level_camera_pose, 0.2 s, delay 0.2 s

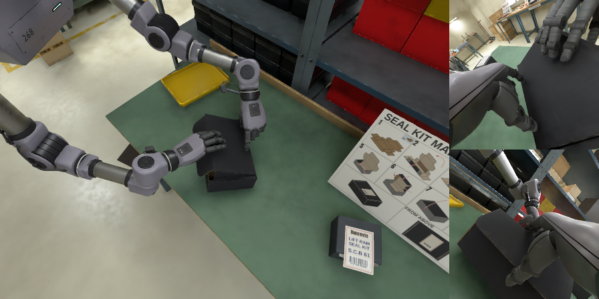R -103 717 450, 48 81 34, 66 -59 47, 96, tips 16 -12 123, 26 104 125, 5 104 125, -16 104 122, -39 101 104. L 26 740 507, -12 99 -4, -24 1 97, 58, tips 10 3 124, 25 -97 125, 5 -44 74, -11 -40 66, -27 -38 60. Base. Camera 841, -5 85 52, 100 6 0
R474679362548581534566441547096t500500500i500500500m500500500r500500500l500500500 L507685377488599496476501597058t500500500i500500500m500500500r500500500l500500500 B500500500

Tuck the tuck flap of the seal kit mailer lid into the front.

R478678363550579536564438546094t497506500 L505688377487599497475500597043t512497501i500505502
